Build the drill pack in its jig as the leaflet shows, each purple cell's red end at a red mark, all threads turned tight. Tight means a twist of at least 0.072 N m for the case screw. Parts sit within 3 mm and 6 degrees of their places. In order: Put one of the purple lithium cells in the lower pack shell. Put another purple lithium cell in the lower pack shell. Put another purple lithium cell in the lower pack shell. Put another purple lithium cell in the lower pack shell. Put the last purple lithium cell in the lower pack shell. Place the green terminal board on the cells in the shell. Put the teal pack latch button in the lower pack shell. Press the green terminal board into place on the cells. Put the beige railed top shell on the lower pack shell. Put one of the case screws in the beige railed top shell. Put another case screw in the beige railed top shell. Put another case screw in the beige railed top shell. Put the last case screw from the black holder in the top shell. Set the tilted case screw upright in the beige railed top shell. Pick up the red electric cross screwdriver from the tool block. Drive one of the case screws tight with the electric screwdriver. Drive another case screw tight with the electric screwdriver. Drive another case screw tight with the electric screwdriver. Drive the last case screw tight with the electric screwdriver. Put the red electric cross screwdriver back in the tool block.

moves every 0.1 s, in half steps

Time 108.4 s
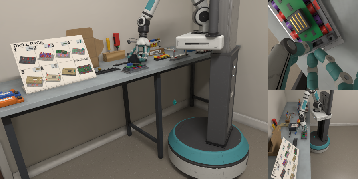C518 R513568613488597477578523557006t500486647i612463630m507507648r493507647l465489647e580425622

hold
hold
hold
hold
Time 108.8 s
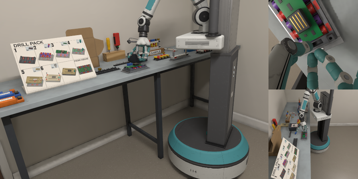C518 R513568613488597477578524558006t500486647i612463630m507507648r493507647l465489647e580425622

hold
hold
hold
R502474500
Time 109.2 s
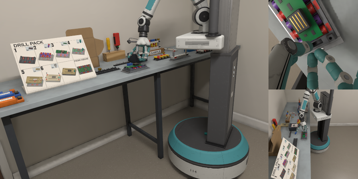C518 R513567613488597477578524558006t500486647i612463630m507507648r493507647l465489647e580425622

R502450500
R504442501
R504446501
R502466500
